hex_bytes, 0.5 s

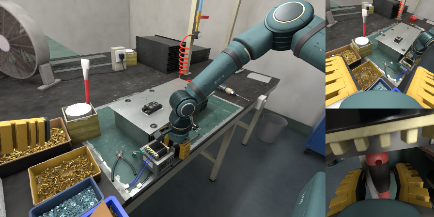R 82 449 437, 1 100 -1, -69 1 72, 48. L -215 158 191, 11 34 93, 99 2 -12, 87. Camera 467, 4 53 85, 100 -7 0

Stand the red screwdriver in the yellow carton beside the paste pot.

8028007EF7F77FB81AFA2800800800800800800009
